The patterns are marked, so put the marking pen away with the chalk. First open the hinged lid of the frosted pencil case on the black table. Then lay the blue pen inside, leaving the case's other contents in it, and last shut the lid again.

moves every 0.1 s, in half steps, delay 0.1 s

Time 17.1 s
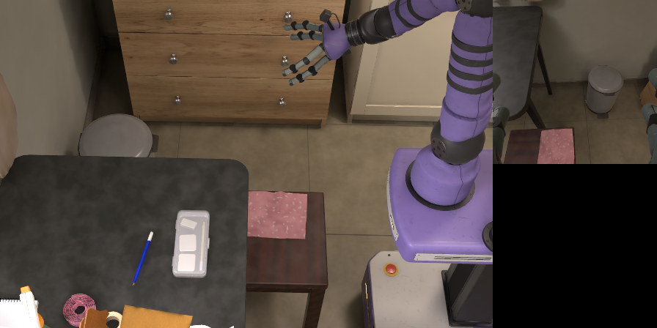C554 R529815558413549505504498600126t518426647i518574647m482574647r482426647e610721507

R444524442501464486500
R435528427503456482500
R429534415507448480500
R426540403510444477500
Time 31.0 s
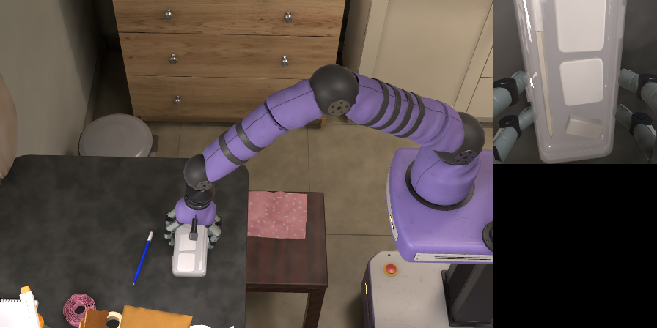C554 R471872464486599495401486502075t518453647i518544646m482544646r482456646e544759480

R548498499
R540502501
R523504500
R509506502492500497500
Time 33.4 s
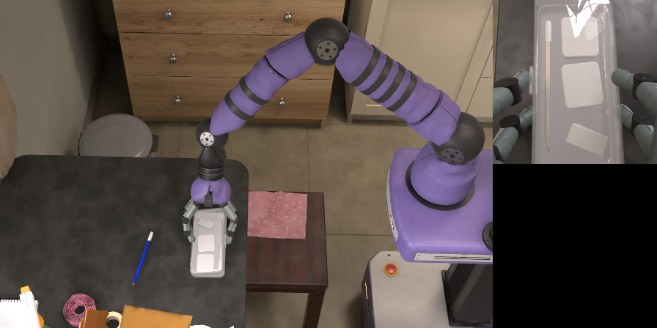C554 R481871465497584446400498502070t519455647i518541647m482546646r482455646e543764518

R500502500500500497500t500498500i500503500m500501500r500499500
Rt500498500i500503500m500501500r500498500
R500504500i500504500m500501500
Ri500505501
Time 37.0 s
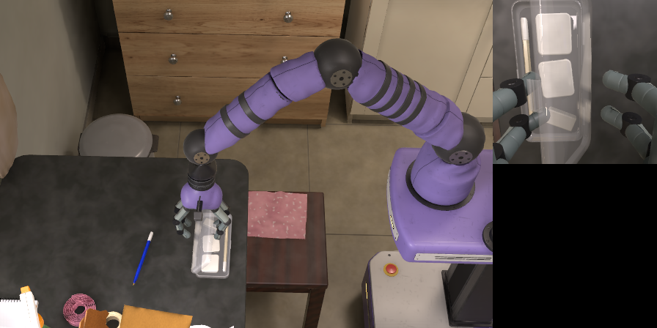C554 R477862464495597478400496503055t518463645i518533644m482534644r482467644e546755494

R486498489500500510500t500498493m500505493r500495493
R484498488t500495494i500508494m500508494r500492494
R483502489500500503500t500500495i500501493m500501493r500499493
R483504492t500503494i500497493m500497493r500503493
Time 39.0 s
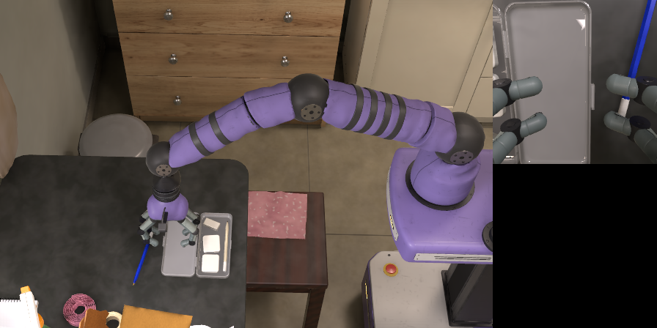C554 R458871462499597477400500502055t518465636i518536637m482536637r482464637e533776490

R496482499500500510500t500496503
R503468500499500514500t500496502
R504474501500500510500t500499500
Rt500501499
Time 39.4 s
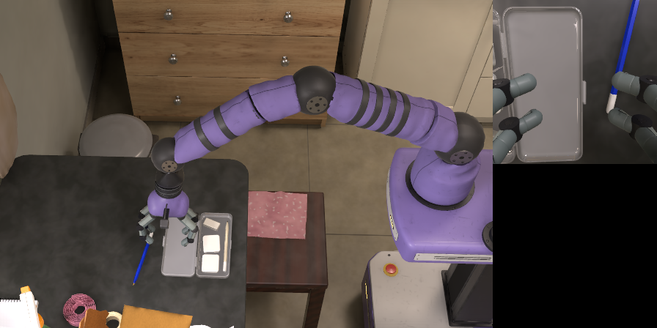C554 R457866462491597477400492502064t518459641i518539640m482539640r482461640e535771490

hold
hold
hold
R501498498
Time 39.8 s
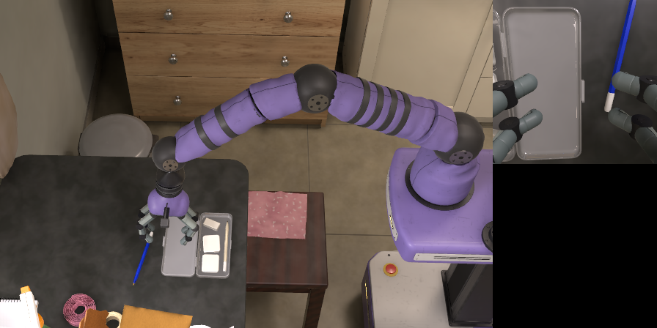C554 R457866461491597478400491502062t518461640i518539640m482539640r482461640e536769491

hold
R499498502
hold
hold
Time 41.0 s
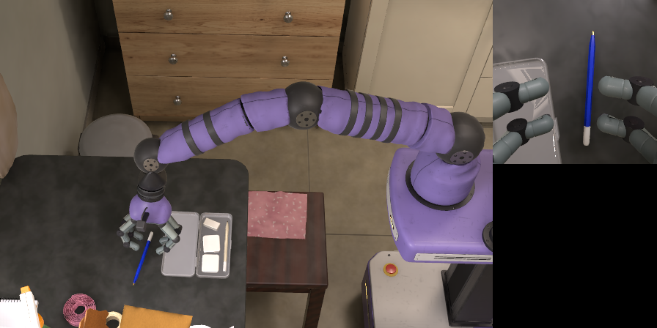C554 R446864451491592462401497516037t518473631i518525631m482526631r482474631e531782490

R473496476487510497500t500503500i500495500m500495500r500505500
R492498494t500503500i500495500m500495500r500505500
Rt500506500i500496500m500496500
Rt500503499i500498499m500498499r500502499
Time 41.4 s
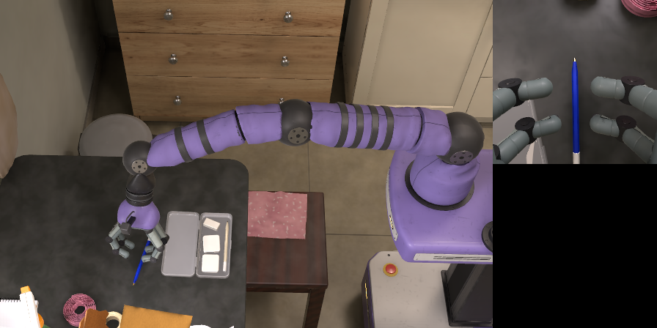C554 R441863447490589456403500522028t518476631i518520630m482520631r482480631e528793487

R500498500t500508497i500491495m500491495r500510495
Rt500503500i500499500m500499500r500501500
Rt500503499i500495498m500495498r500505498
R497514498t500499502i500504503m500504503r500495503
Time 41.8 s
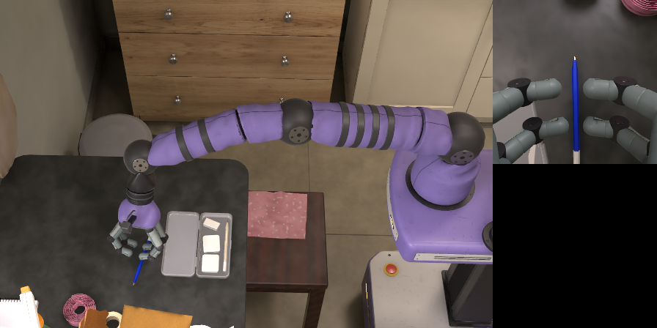C554 R441863447490589456403500522017t518482629i518515628m482515628r482486629e528793488

R490540500i500503502m500503502
R490554503r500496502
R496544502
R500528500
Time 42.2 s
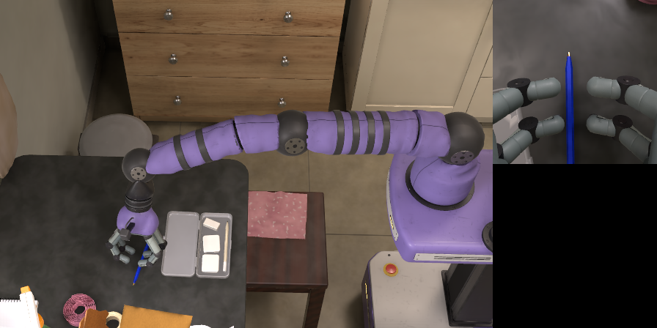C554 R439871447490589456403500522020t518482631i518518630m482518630r482482631e527801487

R500518500
R500512503
R500506503
hold
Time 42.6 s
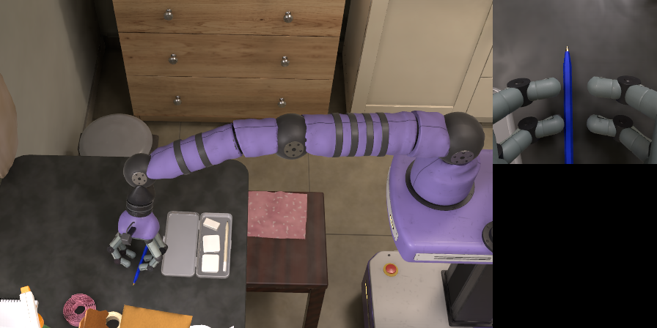C554 R439876447490589456403500522020t518482631i518518631m482518631r482482631e526804487

hold
Rt500504500i500497500m500497500r500503500
Rt500507500i500495500m500495500r500505500
Rt500506500m500495500r500505500
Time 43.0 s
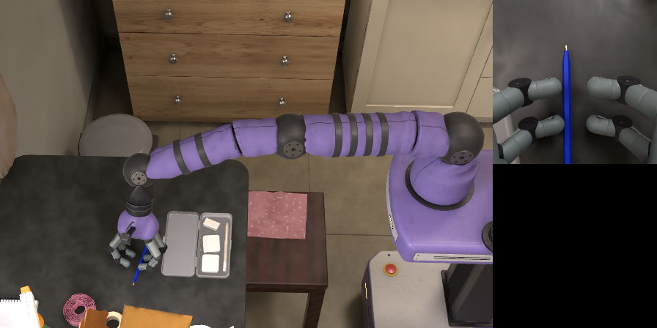C554 R439876448490589456403500522017t518484631i518517631m482517630r482483630e526804487

R501500498t500504500i500495500m500495500r500505500
Rt500503500i500495500m500495500r500505500
Ri500495500m500495500r500505500
Rt500503500i500495500m500495500r500505500
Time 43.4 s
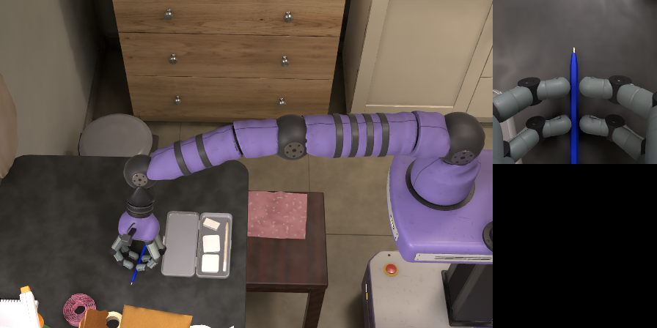C554 R439876447490589456402500522005t518489631i518511631m482511630r482489630e526804486

Rt500504500i500495500m500495500r500505500
Rt500504500i500495500m500500499r500500499
R499500504t500504500m500500499r500500499
Rt500500498i500497498m500496497r500504497
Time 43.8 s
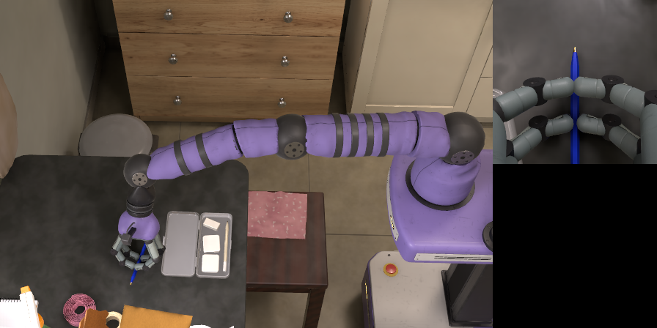C554 R439876447490589456403500522000t518493631i518506631m482509631r482490631e526804486

R500500500t500500498m500495498r500505498
Rt500501498i500496497m500494498r500506498
R501498496i500497498
hold
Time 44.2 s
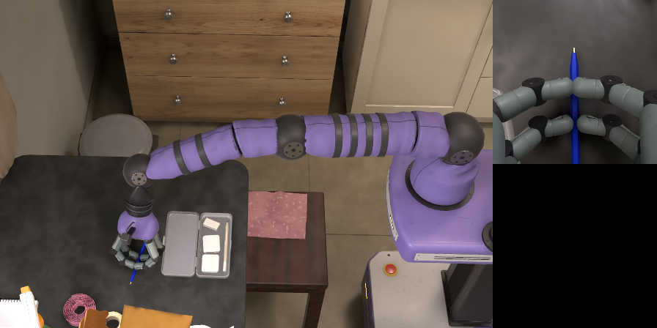C554 R439876447490589456403500522000t518492630i518505630m482509631r482490631e526804487

hold
R500500500
R501500498
hold
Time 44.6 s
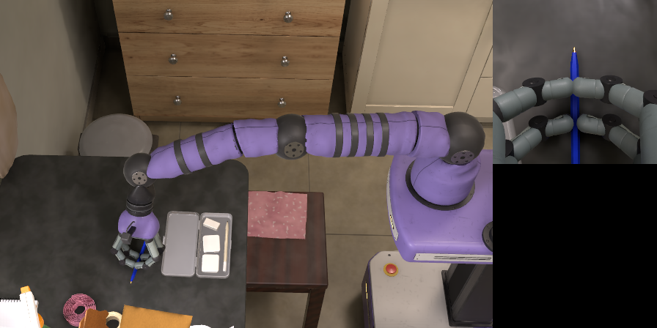C554 R439876448490589456403500523000t518493630i518505630m482509631r482491631e526804487

R501492498
R501482498
R500458500
R503440502
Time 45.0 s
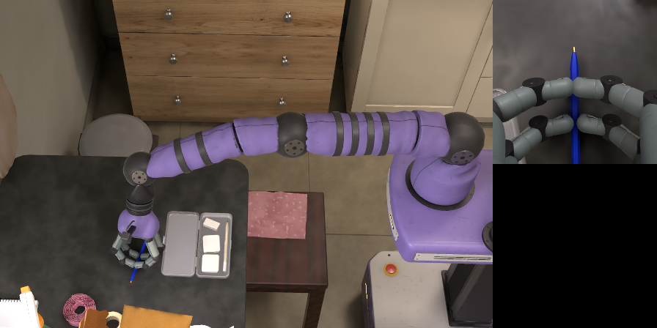C554 R439873447490589456403500522000t518493630i518505630m482509631r482491631e526802487

R522438507500498503500
R545450510502494501500
R565466514502492501500
R579486515503490502500
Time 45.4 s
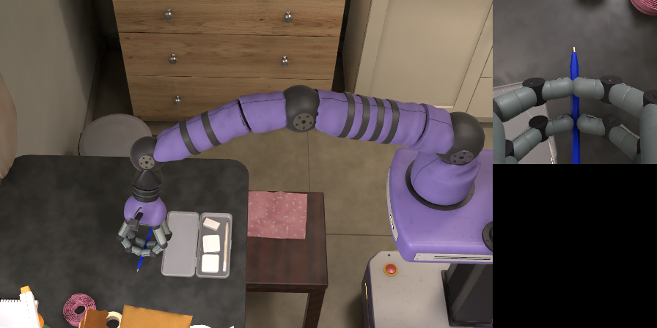C554 R446861448490589456402499520000t518493630i518505630m482509632r482491631e530785490

R588496517503490502500i500498499
R592500515503490502500
R592502515503488502500
R588504520503488502500
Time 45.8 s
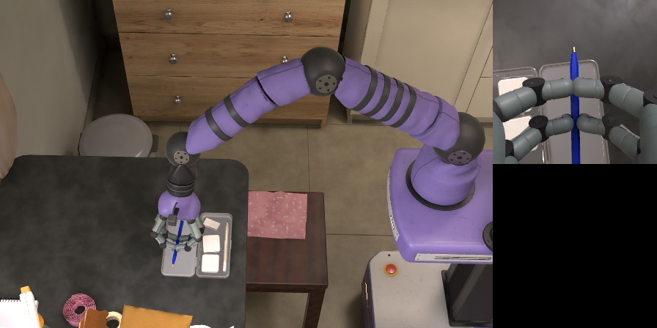C554 R466860451491590458401495512000t518493630i518505630m482509632r482491631e539764497

R585504520503490502500
R585504517504490501500
R560502511503492500500t500501499
R524500505
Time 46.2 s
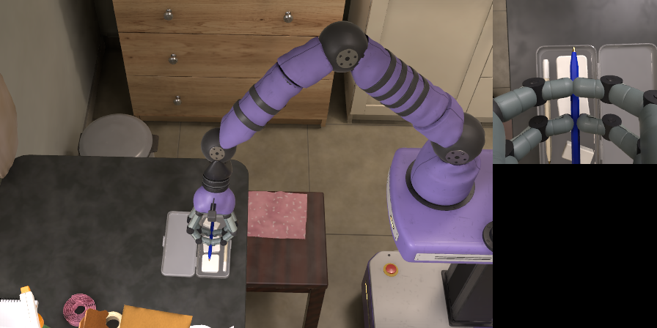C554 R482861455491591459400493505000t518493630i518505630m482509632r482491631e549752502

hold
hold
hold
hold
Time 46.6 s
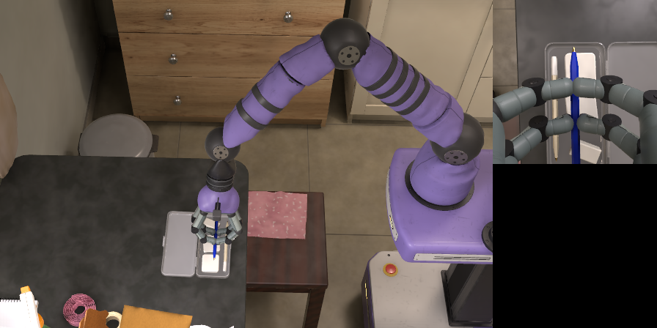C554 R485861456492591459400493503000t518492630i518505630m482509632r482491631e550750503

R502500497
R501500496
hold
R501498498
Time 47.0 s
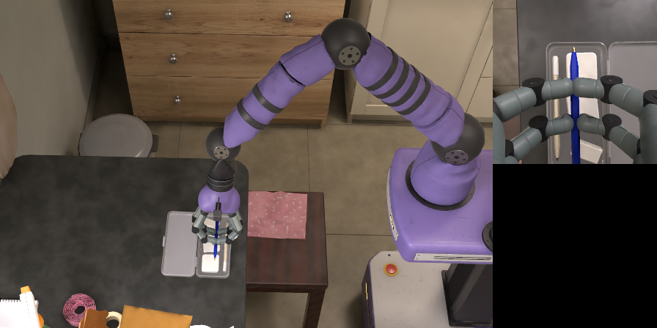C554 R485861456493591459400493503000t518492630i518505630m482509632r482491631e550751503

R501500498
R510520497496500495500
R521542496490500487500
R517546498490500487500
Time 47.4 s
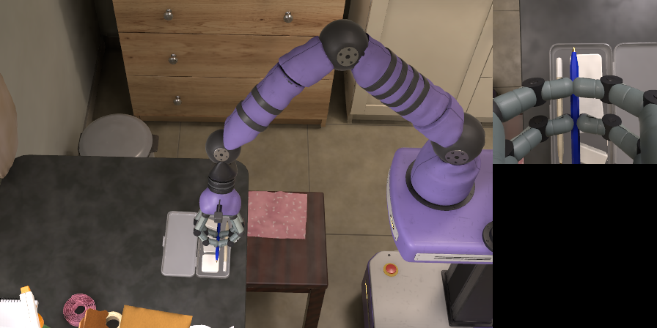C554 R487864455495590457400496503000t518492630i518505630m482509632r482491631e549752503

R507538498496500492500
R500526500501500496500
R499516502501500496500
R499506502t500500499i500500499m500496498r500504498
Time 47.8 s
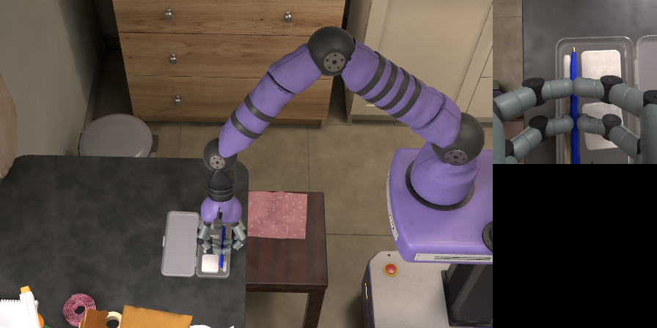C554 R488872455501589455400503503000t518492630i518505630m482509632r482491631e544758505

Rt500496500i500505500m500501499r500499499
Rt500493501i500509500m500506499r500495499
R504498498t500493501i500509501m500507499r500494499
R501500498
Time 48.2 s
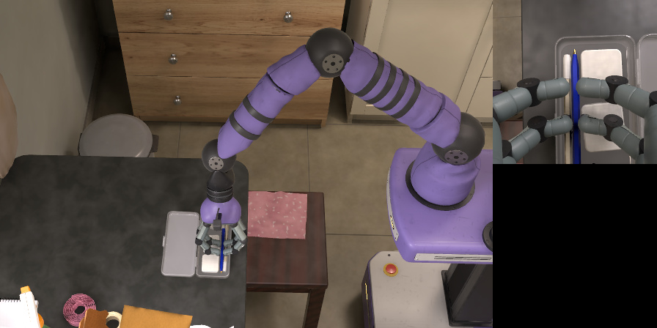C554 R489872454502589455400503503008t518487630i518511630m482512631r482489630e544759505

R499500502m500503500
R499500504
hold
hold
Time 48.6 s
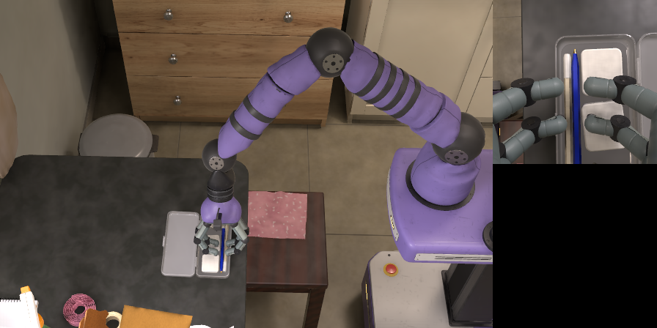C554 R489872455502589455400503503015t518484631i518515631m482516631r482485630e544759505

hold
hold
R488470499505500509500t500499500i500501500m500501500r500499500
R471444498511500516500t500497500i500504500m500503500r500496500
R448454498511500511500
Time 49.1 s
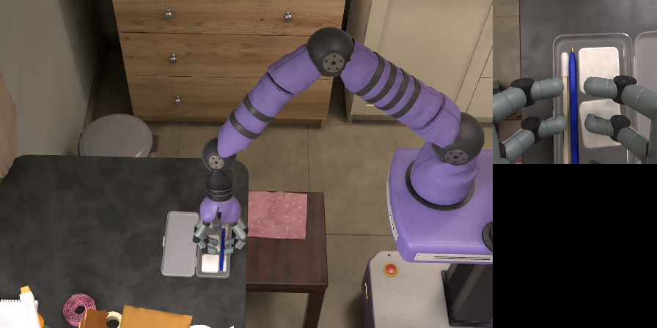C554 R487870455499590456400501503015t518484631i518515631m482516631r482485630e545757504

R426482501509500505500
R416494501506500502500
R416494504506500502500
R416496504506500502500
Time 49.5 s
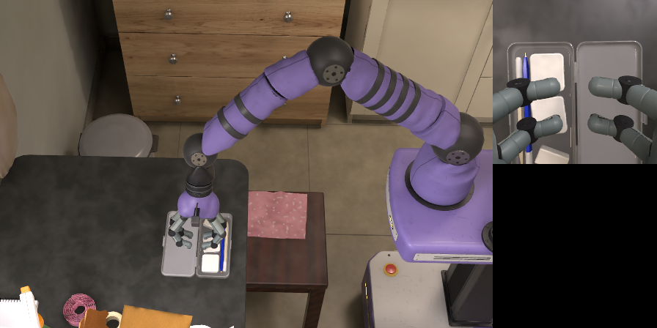C554 R472864455494593463400495503022t518481631i518519631m482519631r482481630e542759498

R420500502504500501500
R454498497
R487498497502500501500
hold
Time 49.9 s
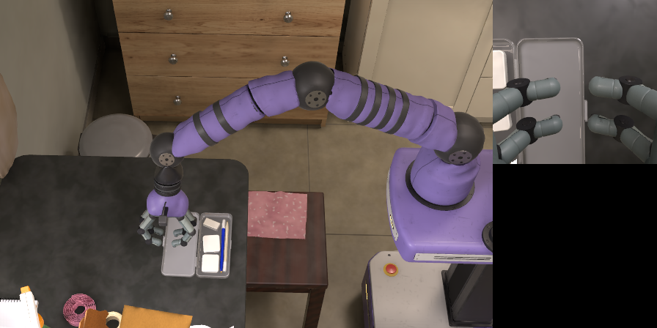C554 R457863456494594465400495503022t518481631i518519631m482519631r482481630e535772494

hold
hold
hold
R500500503
R500500507
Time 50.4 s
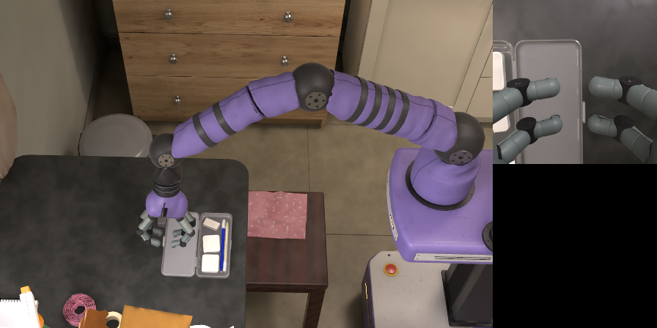C554 R457863456494594466400494503022t518481631i518519631m482519631r482481630e535771493

hold
hold
R500500500
hold
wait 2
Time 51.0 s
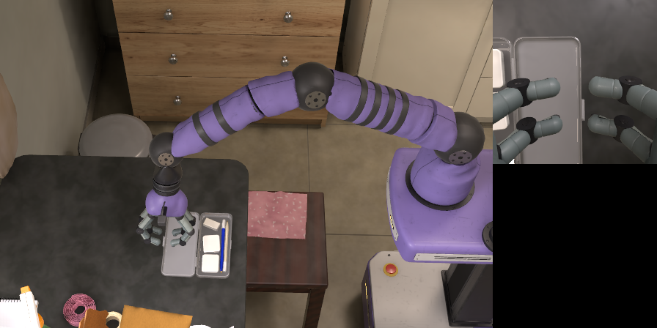C554 R456863457494594466400494503022t518481631i518519631m482519631r482481630e535772494

hold
R489524501499500494500
R479548501500500490500
R483550502500500493500
R496534499500500497500
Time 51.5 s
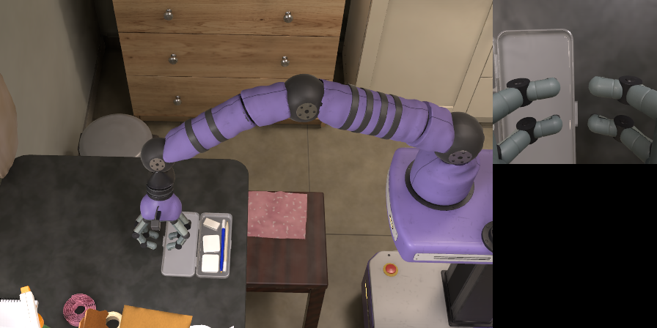C554 R453871457498594466400499503022t518481631i518519631m482519631r482481630e532779493

R505520496
R501516498
hold
hold
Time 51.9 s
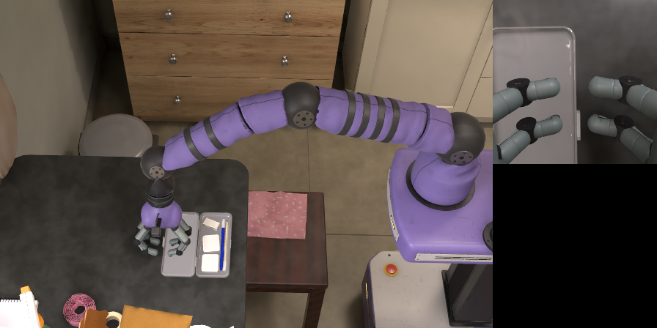C554 R454875456499594466400500503022t518481631i518519631m482519631r482481630e530784492

R498498503t500505500i500497500m500497500r500503500
Rt500507500i500495500m500495500r500505500
Ri500495500m500495500
R501500498i500495500m500495500r500505500
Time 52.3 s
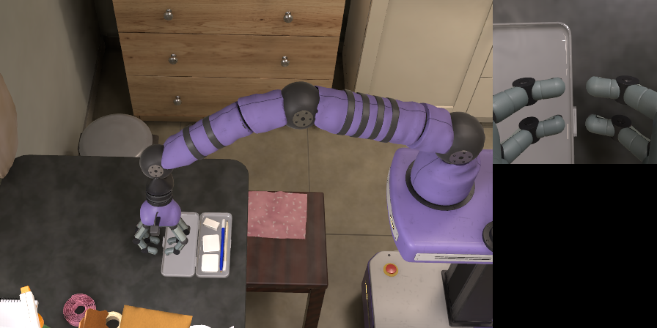C554 R453875457499594466400500503014t518486631i518516631m482516631r482484630e530785492

Rt500502500i500495500m500495500r500505500
R502500497t500502500i500495500m500495500r500505500
Rt500503500i500495500m500495500r500505500
Rt500504500i500495500m500495500r500505500
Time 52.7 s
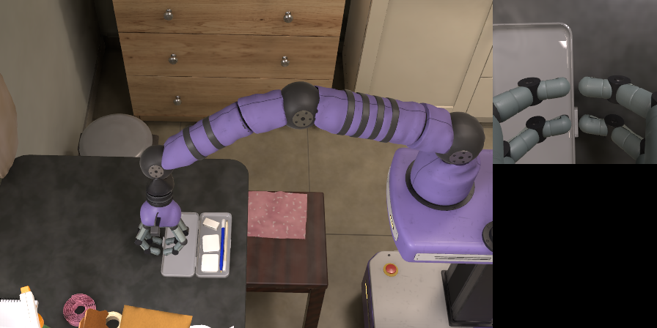C554 R454875457499594466400500503005t518489631i518510631m482510631r482489630e530785492

Rt500504500i500495500m500500499r500499500
Rt500504500i500496500m500500499r500499500
Rt500500499i500498499m500497498r500503499
Rt500500498i500497497m500495498r500505498
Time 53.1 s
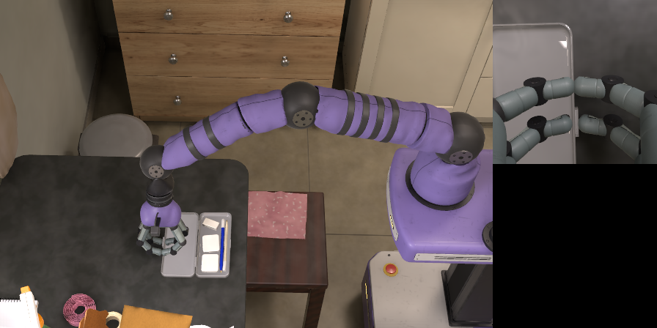C554 R454875457499594466400500503000t518493631i518506631m482509631r482490631e530784492

hold
Rt500501499i500498498m500495498
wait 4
R501500498
hold
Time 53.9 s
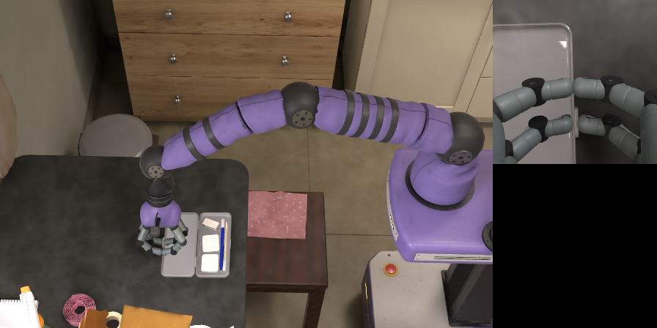C554 R453875457499594466400500503000t518492630i518506630m482509631r482491631e530784492

R501498498
hold
R498500499
hold
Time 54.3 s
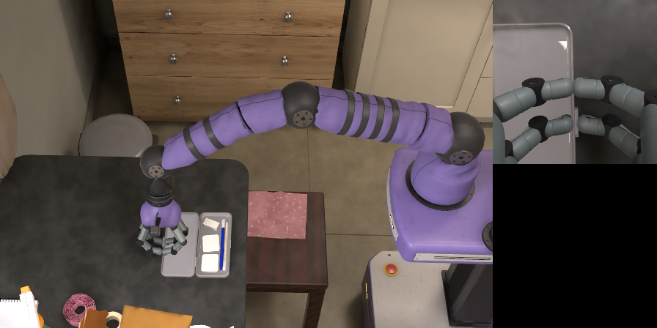C554 R454875457499594466400500503000t518492630i518506630m482509631r482491631e530784492

R498496499499500504500
R496488499500500513500
R493478500501500521500
R492472501501500528500
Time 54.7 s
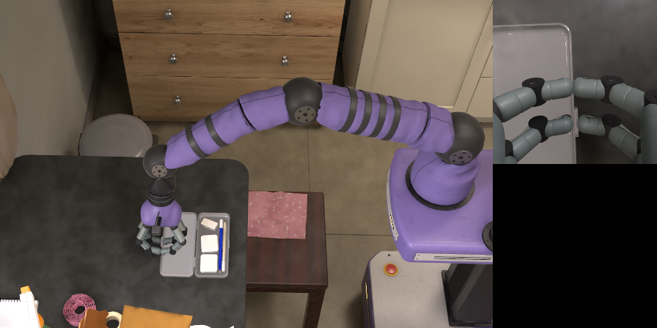C554 R452874456493594466400493503000t518492630i518506630m482509631r482491631e531782493

R490468503500500533500
R492466504502502534500m500496498
R494468501500500536500
R497472500500500536500
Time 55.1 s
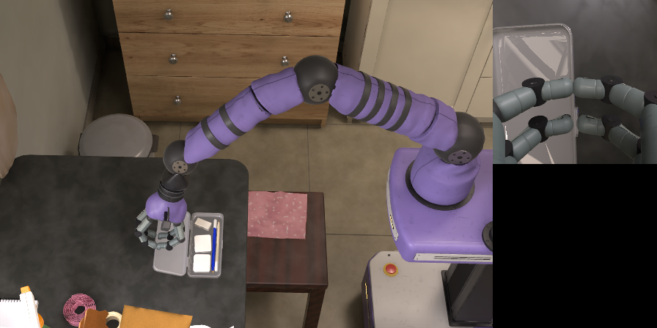C554 R450868457472590467404472503000t518492630i518506630m482508631r482490631e537768495

R498474503500500536500r500503499
R500476500500500536500i500499500m500497499
R506480499500500536500
R513482500500500536500
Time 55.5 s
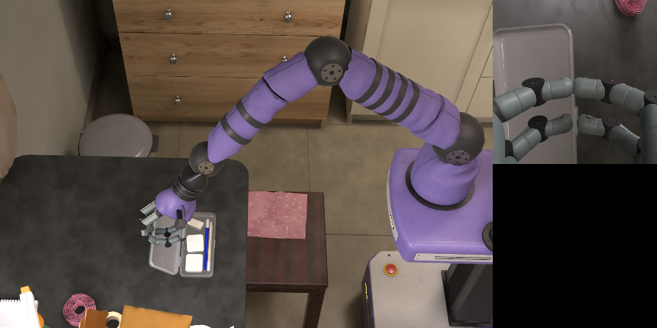C554 R449861457446578467418443503000t518492630i518506630m482509631r482490631e542760500

R520484500500500536500i500499499
R526486500502500537500
R528488499502500537500e505498516
R528490499499500537500m500497498e499506512
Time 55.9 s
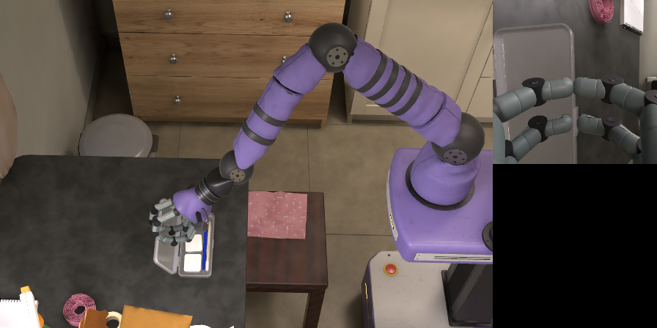C554 R452858457429563468434425502000t518492630i518506630m482509631r482490631e545757507

R528492499499500537500e491514511
R528496499500500536500
R528500499500500536500
R530502500500500536500
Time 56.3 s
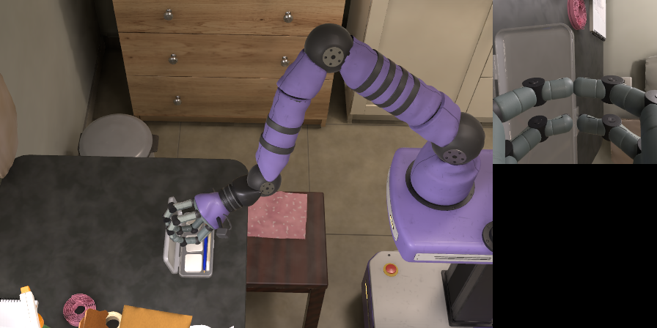C554 R459855457414540468457410501000t518492630i518506630m482509631r482490631e544760509

R531506499500500536500
R531508499499500537500r500503498
R527508498501500528500
R510506500500502513500
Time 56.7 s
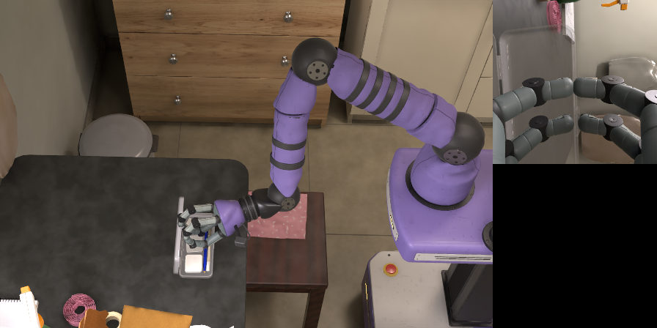C554 R466855456406513468486401500000t518492630i518506630m482510631r482491631e538770509

hold
R496502502
R498502503500500500500
hold
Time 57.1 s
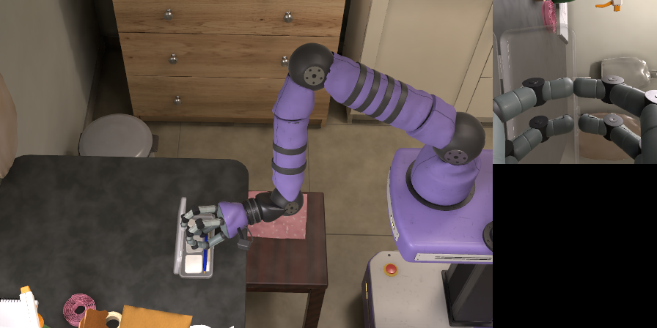C554 R467855456405510469489401500000t518492630i518506630m482510631r482491631e536773509

hold
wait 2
R501502498
hold
hold
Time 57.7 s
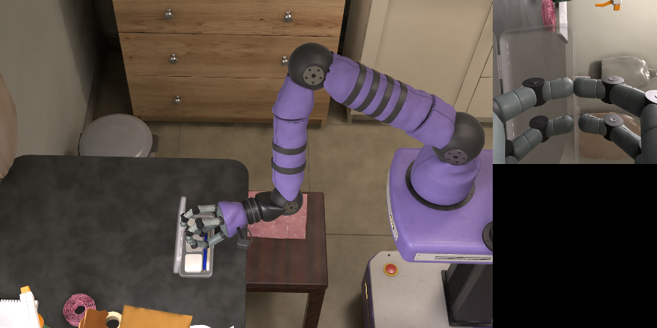C554 R467855456405510469490401500000t518492630i518506630m482510631r482491631e536773509

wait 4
Rt500499500i500500499m500497498r500501499
Rt500496500i500504500m500501499r500497500
Rt500493501i500508501m500505499r500494500
Rt500493500i500509501m500505499r500493500
Rt500495500m500505500
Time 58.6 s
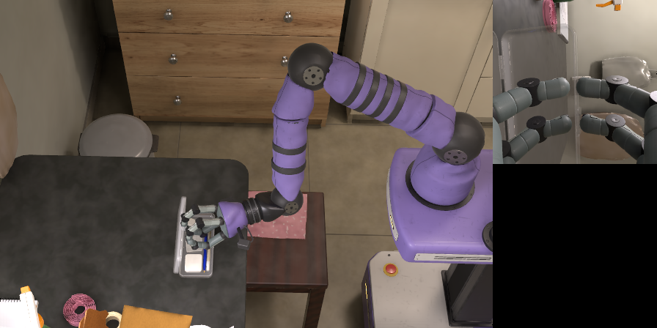C554 R467855456405510469489401500008t518487631i518511630m482513630r482488630e536773509

Rt500498500
Rm500501500
R500500500
R497498498499498492500t500495500i500505500m500505500r500495500
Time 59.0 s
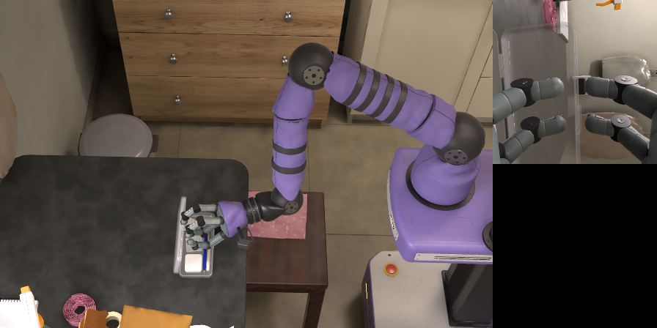C554 R467855457405510469489401500016t518484631i518516631m482516630r482484630e536773509

R497494498500498480500
R498492499499498472500
R497494500500498467500
R496494502501498466500i500501500
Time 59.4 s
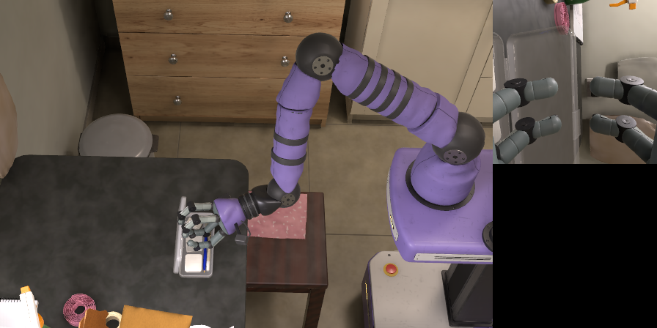C554 R466855456408522468476403501024t518479631i518520631m482520631r482480630e540766509

R494494501501500466500
R492496501500500464500
R492496501500500464500
R496498502501500463500
